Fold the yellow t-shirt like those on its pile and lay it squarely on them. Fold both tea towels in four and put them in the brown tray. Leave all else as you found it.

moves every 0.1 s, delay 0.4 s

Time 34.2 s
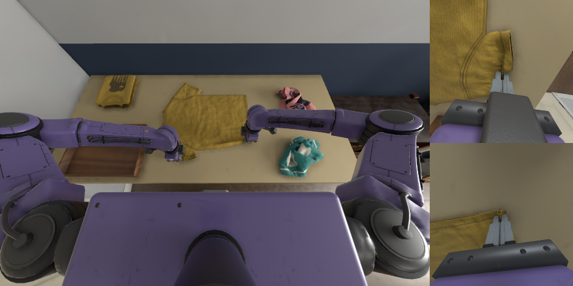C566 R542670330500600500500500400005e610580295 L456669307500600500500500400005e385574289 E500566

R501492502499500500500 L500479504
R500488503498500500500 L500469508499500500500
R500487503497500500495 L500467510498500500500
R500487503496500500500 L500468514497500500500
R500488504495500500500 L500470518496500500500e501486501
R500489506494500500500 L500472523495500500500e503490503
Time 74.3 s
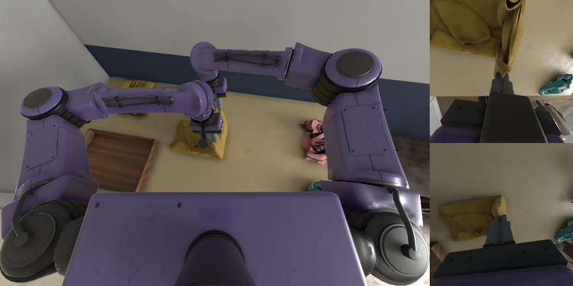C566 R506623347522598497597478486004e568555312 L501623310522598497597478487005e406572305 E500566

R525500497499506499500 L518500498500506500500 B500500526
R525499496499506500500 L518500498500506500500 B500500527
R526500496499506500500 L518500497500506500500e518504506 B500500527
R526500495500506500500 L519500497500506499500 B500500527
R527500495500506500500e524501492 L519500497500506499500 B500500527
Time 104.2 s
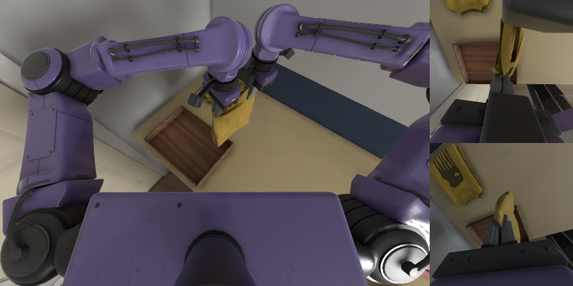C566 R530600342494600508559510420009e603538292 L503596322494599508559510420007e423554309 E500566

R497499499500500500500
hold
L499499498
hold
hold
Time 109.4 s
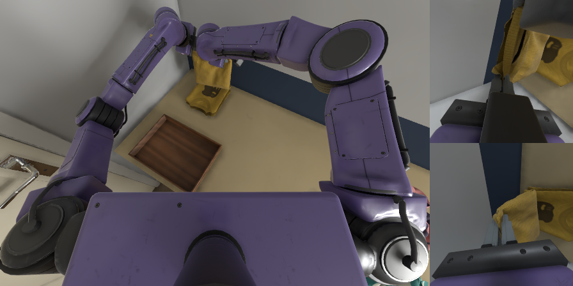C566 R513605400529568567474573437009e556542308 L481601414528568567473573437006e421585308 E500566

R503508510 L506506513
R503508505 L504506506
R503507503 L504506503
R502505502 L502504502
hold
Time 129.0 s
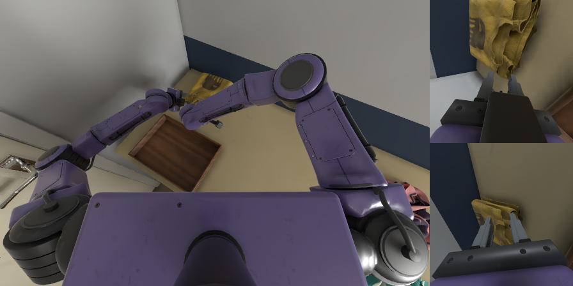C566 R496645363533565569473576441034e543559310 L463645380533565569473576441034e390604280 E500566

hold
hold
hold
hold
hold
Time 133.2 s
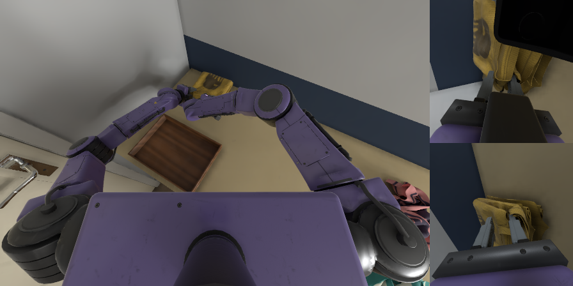C566 R500654382538558572473581449025e541575310 L471653397538558572473581448034e402608290 E500566

hold
R500500500500500500492 L500500500500500500492
R500500500500500500492 L500500500500500500492
R500500499500500500494
hold
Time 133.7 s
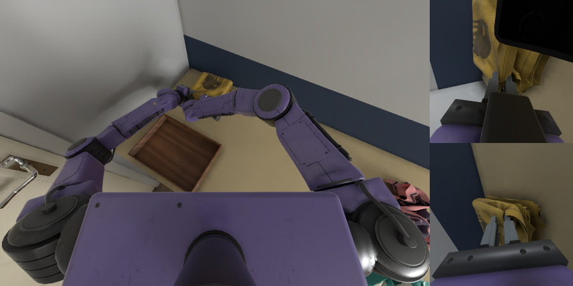C566 R499654381538558572473581449016e540575310 L470653396538558572473581448016e402608289 E500566

hold
hold
hold
hold
hold
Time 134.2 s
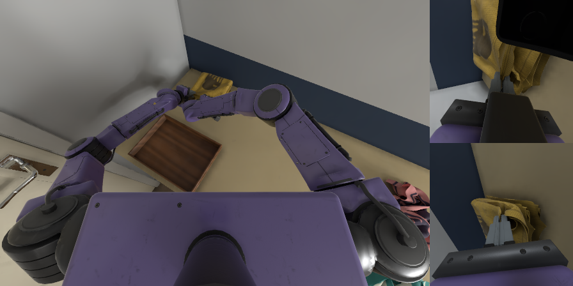C566 R499654381538558572473581448004e540574310 L470653396538558572473581448008e402608289 E500566

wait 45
R500500499 L500500498
R498500497 L498500496
R497499495 L497500494
R497499493 L496499494
R497499493 L496499494
R497500493e502502500 L497499494
R497500493e501502500 L496500493
R497500493 L496500493
R497499493 L496500493
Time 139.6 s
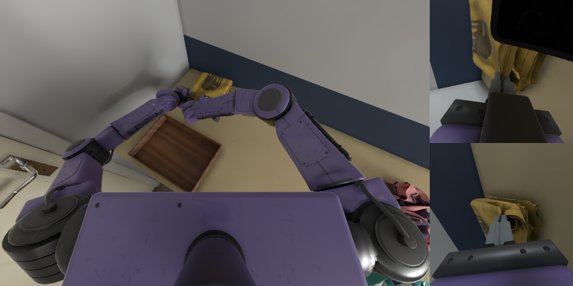C566 R499654379538558572473581448004e540574310 L469653394538558572473581448008e400608288 E500566

R496500493 L496500493e496503494
R497500494 L497499494
hold
hold
R500499500
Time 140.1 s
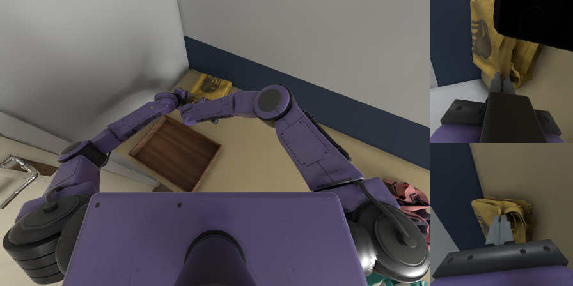C566 R497654376538558572473581449004e540575310 L468654391538558572473581448008e397608285 E500566

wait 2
L500500500
R500500500500500500511 L500500500500500500507
R501500501 L501501501
R501501501500500500526 L501502502500500500515
R501501502 L501502502
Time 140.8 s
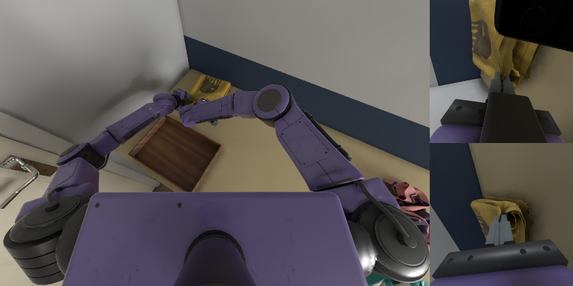C566 R496654375538558572473581448004e540575310 L467654390538558572473581448008e397608284 E500566

L501502502
R501499501
R499499497 L499501497
R497499493 L496501492
R494500488499500501503 L494501488499500501503
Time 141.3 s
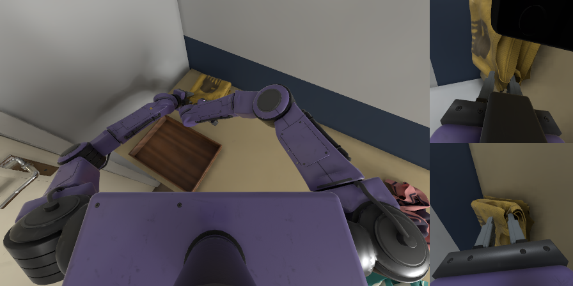C566 R497655375538558572473581449030e540575310 L467654391538558572473581448030e397609284 E500566

R493499486 L492500487499500501503
R492499486498500501500 L493499486498500501500
R492500486 L492500486498500501497
R492500486498500501500 L493500486
R493500485e499501500 L493500486499500501500
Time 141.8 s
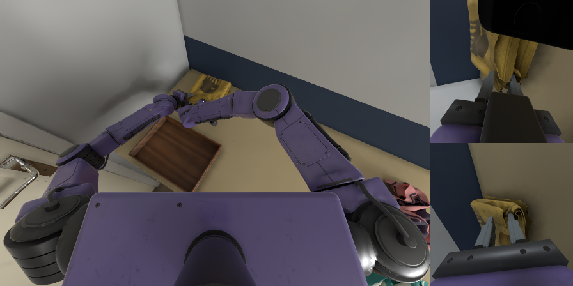C566 R496654373538559572472581448033e539574309 L466655388538559571472581448033e395608283 E500566

R493500486498500501500 L493500486499500501500
R493500486 L493500486498500501500
R499496483496498501506 L494495485496498501509
R509488477492495503500 L496488484492495503500e494495497
R519480473489492504507 L499479483489492504507e497494502
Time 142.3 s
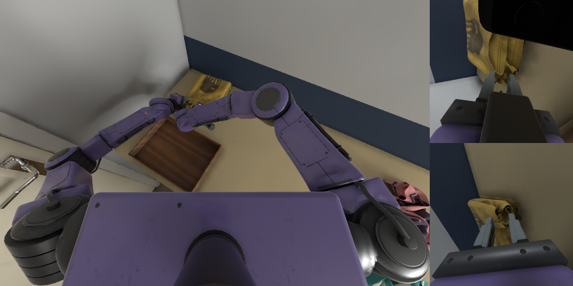C566 R492654368537561570472579446033e538573309 L463655383537561570472580446030e391607279 E500566

R524476469487491505500 L501475482487491505500e500492507
R526475468486490505507 L502474482486490506507e502490511
R525475467486490505500 L500474482486490506500e503489513
R524475467486490505507 L500474482486490506507e505490515
R525475467486490505500 L499474481486490506500e506489516
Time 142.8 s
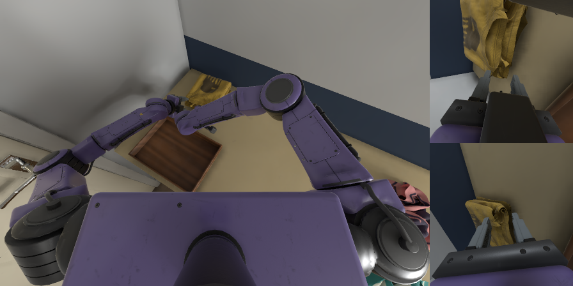C566 R494651359532567567472574439046e545566311 L461652376532567567472574439046e389605277 E500566

R520479473488492505500 L500478484488491505500e506491514
R513487484492495503500
R505495493 L501495496
hold
hold
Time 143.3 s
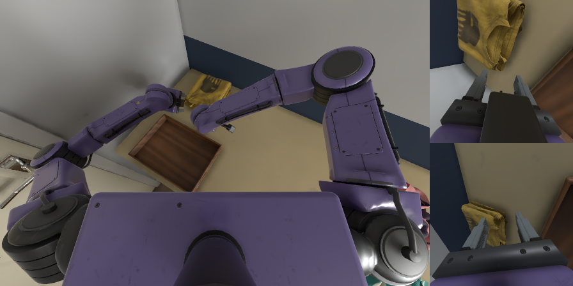C566 R505639344515582554479557420060e572552311 L461639367515582554478557421060e390599283 E500566

hold
R501500500 B499500503
B495500511
B489500523
B483499537
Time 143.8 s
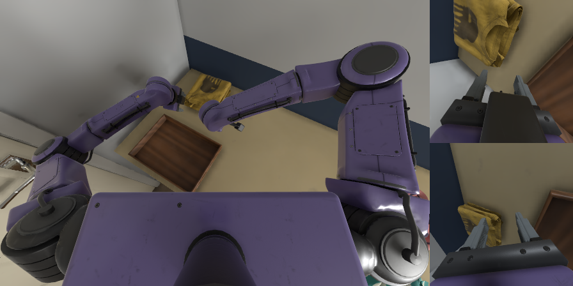C566 R507637341512585551480552417060e575551310 L461637366512585551480553417060e390599284 E500566

B478499549
R498499498 L498499498 B473499559
L498499498 B469498567
B466498576
R499499499 B464497581
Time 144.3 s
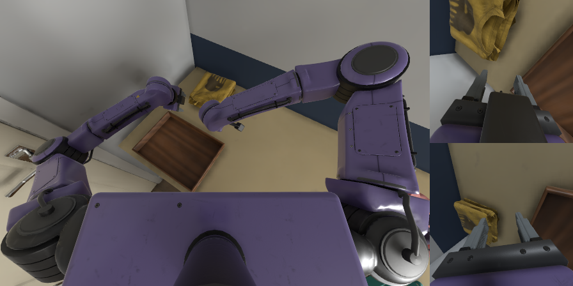C566 R507637341512586550480552417060e574551309 L461637366512585551480552417060e390599284 E500566

B462497583
B461497585
B461497583
R501500499500499500500 B463497580
B465497576
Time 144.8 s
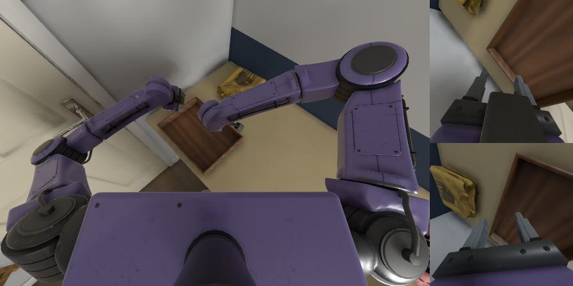C566 R507637341512585551480552417060e574551310 L460637366512585551480552417060e390599284 E500566

R501500500 B468498568
B472498559
B477498549
L502500501 B482499540
R502501501 B487499526
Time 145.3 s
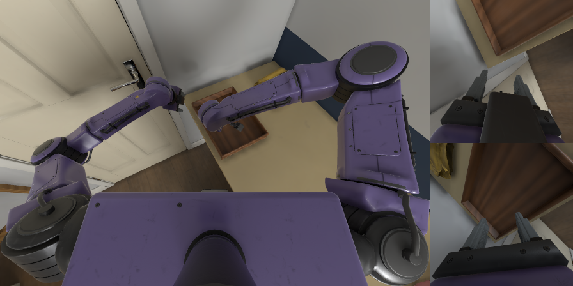C566 R507637341512585551481552417060e573551311 L460637366512585551480553417060e389599280 E500566

L502501502 B493499514
R503501501500501500500 L502501502 B493499505
B483499501
B466499500
B452499498
